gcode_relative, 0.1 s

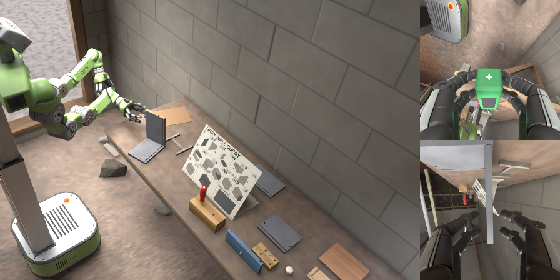R 598 -145 958, 27 -95 -14, 96 28 0, 37, tips 19 -27 146, 18 27 147, -18 26 147, -18 -26 147. L 577 221 894, -2 -49 -87, 95 26 -17, 35, tips 18 24 146, 18 -27 145, -18 -27 146, -18 24 145. Base. Camera -293 -1588 2340, 53 52 -67, 75 -65 8

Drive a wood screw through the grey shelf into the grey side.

T1 G91 G1 X0.3 Y-0.7 Z-0.8 A0.0 B0.0 C0.0 S37.3
T2 G91 G1 X0.3 Y-1.2 Z-0.2 A0.0 B0.0 C0.0 S20.0
